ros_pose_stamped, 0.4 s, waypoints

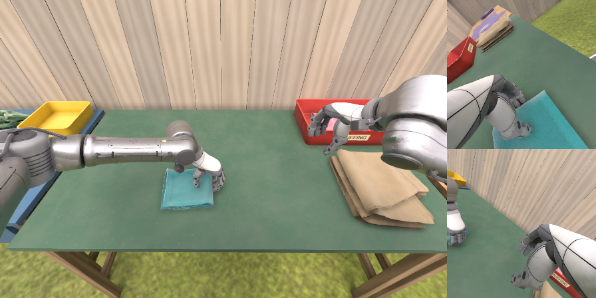R 557 -256 282, 12 13 -98, 97 19 14, 48, tips 13 19 134, 25 83 136, 6 83 136, -12 83 131. L 596 62 32, -2 21 -98, -8 97 21, 45, tips 14 -21 135, 25 -81 135, 7 -81 135, -12 -82 132. Base. Head 0 43. Camera 139 -1 645, 73 0 -68, 0 -100 0
right_pose: {position: {x: 0.5570, y: -0.2559, z: 0.2820}, orientation: {x: 0.629, y: 0.773, z: 0.087, w: 0.006}}
right_gripper: {position: 0.0478}
right_thumb: {thumb_x: 0.0134, thumb_y: 0.0189, thumb_z: 0.1338}
right_index: {index_x: 0.0248, index_y: 0.0830, index_z: 0.1356}
right_middle: {middle_x: 0.0061, middle_y: 0.0827, middle_z: 0.1355}
right_ring: {ring_x: -0.0117, ring_y: 0.0834, ring_z: 0.1311}
left_pose: {position: {x: 0.5962, y: 0.0615, z: 0.0320}, orientation: {x: 0.042, y: -0.993, z: -0.107, w: 0.006}}
left_gripper: {position: 0.0445}
left_thumb: {thumb_x: 0.0136, thumb_y: -0.0207, thumb_z: 0.1345}
left_index: {index_x: 0.0247, index_y: -0.0815, index_z: 0.1353}
left_middle: {middle_x: 0.0066, middle_y: -0.0813, middle_z: 0.1355}
left_ring: {ring_x: -0.0116, ring_y: -0.0818, ring_z: 0.1317}
base: {forward: 0.0000, left: 0.0000, turn_left: 0.000}
head: {pan: 0.001, tilt: 0.750}

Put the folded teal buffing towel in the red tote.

right_pose: {position: {x: 0.5572, y: -0.2556, z: 0.2817}, orientation: {x: 0.629, y: 0.773, z: 0.087, w: 0.006}}
right_gripper: {position: 0.0476}
right_thumb: {thumb_x: 0.0136, thumb_y: 0.0196, thumb_z: 0.1342}
right_index: {index_x: 0.0248, index_y: 0.0825, index_z: 0.1353}
right_middle: {middle_x: 0.0061, middle_y: 0.0821, middle_z: 0.1352}
right_ring: {ring_x: -0.0117, ring_y: 0.0827, ring_z: 0.1310}
left_pose: {position: {x: 0.5964, y: 0.0635, z: 0.0247}, orientation: {x: 0.042, y: -0.993, z: -0.107, w: 0.006}}
left_gripper: {position: 0.0447}
left_thumb: {thumb_x: 0.0136, thumb_y: -0.0205, thumb_z: 0.1346}
left_index: {index_x: 0.0247, index_y: -0.0813, index_z: 0.1357}
left_middle: {middle_x: 0.0066, middle_y: -0.0812, middle_z: 0.1354}
base: {forward: 0.0001, left: -0.0001, turn_left: 0.000}
head: {pan: 0.003, tilt: 0.750}
